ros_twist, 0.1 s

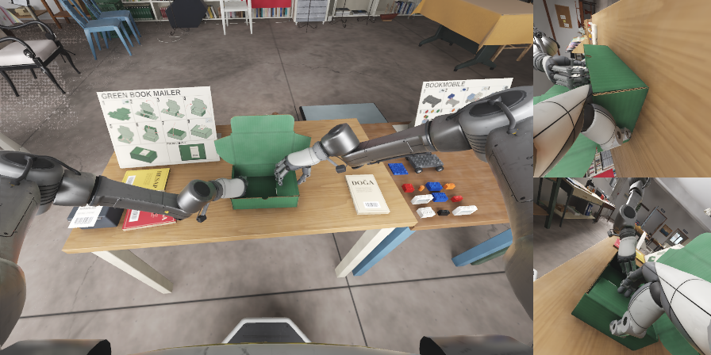R 614 -91 71, 0 18 -98, -4 98 18, 55, tips 13 16 134, 25 86 136, 6 87 136, -11 87 131. L 635 118 23, 76 13 -64, -9 99 9, 3, tips 17 -40 134, 20 -59 134, 5 -59 133, -12 -59 130. Base. Head 0 50. Camera 131 -1 680, 64 0 -77, -1 -100 0

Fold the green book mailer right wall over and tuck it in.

right_twist: {linear: {x: 0.002, y: -0.002, z: -0.007}, angular: {x: -0.03, y: -0.05, z: 0.00}}
right_gripper: {position: 0.053}
right_thumb: {thumb_x: 0.000, thumb_y: 0.000, thumb_z: 0.000}
right_index: {index_x: -0.002, index_y: -0.012, index_z: -0.002}
right_middle: {middle_x: 0.000, middle_y: 0.000, middle_z: 0.000}
right_ring: {ring_x: 0.000, ring_y: -0.009, ring_z: 0.000}
left_twist: {linear: {x: 0.000, y: 0.000, z: 0.000}, angular: {x: 0.00, y: 0.00, z: 0.00}}
left_gripper: {position: 0.000}
left_thumb: {thumb_x: 0.000, thumb_y: 0.000, thumb_z: 0.000}
left_index: {index_x: 0.000, index_y: 0.000, index_z: 0.000}
left_middle: {middle_x: 0.000, middle_y: 0.000, middle_z: 0.000}
left_ring: {ring_x: 0.000, ring_y: 0.000, ring_z: 0.000}
cmd_vel: {linear: {x: 0.000, y: 0.000}, angular: {z: 0.00}}
head: {pan: 0.00, tilt: 0.00}
